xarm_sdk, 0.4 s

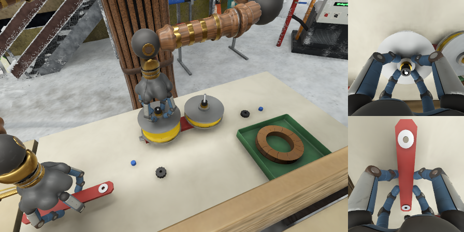R 727 -469 65, 0 0 -100, -70 71 0, 52, tips 0 -37 177, 34 3 176, 3 34 176, -34 -3 176. L 531 -102 131, 0 1 -100, -70 71 1, 45, tips 0 33 178, 32 0 178, 0 -32 178, -33 0 178. Base. Camera 1024 -192 627, -66 21 -73, 36 93 -6
right.set_servo_cartesian([726.8, -468.6, 65.2, 179.9, 0.1, -135.5])
right.set_gripper_position(225)
right.move_thumb(0.0, -37.0, 176.6)
right.move_index(34.2, 3.4, 175.9)
right.move_middle(3.3, 34.3, 176.2)
right.move_ring(-34.4, -2.8, 176.0)
left.set_servo_cartesian([530.6, -102.5, 130.6, 179.6, 0.1, -135.3])
left.set_gripper_position(197)
left.move_thumb(0.0, 32.8, 178.0)
left.move_index(32.3, 0.0, 178.5)
left.move_middle(-0.1, -32.2, 178.0)
left.move_ring(-32.5, -0.4, 178.2)
base.move(0.0, 0.0, 0.0)

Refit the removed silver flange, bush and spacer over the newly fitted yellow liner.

right.set_servo_cartesian([726.7, -468.5, 66.3, 179.9, 0.1, -135.5])
right.set_gripper_position(159)
right.move_thumb(2.0, -19.0, 167.7)
right.move_index(13.3, -16.6, 164.9)
right.move_middle(-15.5, 13.1, 164.2)
right.move_ring(-14.3, 16.3, 165.8)
left.set_servo_cartesian([530.0, -102.0, 123.4, 179.7, 0.1, -135.3])
left.set_gripper_position(134)
left.move_thumb(0.0, 12.5, 167.2)
left.move_index(1.2, 1.3, 161.4)
left.move_middle(1.2, -2.2, 162.0)
left.move_ring(-1.8, -0.2, 161.4)
base.move(0.1, 0.0, 0.0)
